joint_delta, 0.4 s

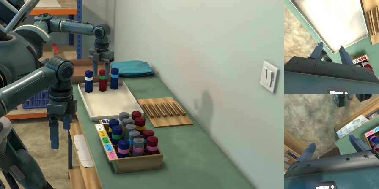R joints 113 74 -90 126 -71 104 -126, 329 -297 281, 0 0 -100, 0 100 0, 110. L joints 84 104 -80 121 93 -92 -95, 291 464 182, 1 -1 -100, 92 -38 1, 54. Torso joints 373. Base. Camera 669 -1400 921, -9 91 -40, 99 12 6

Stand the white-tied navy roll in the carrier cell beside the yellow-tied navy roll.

R500500500501499500500500 L490606477395499524289500 B500500500
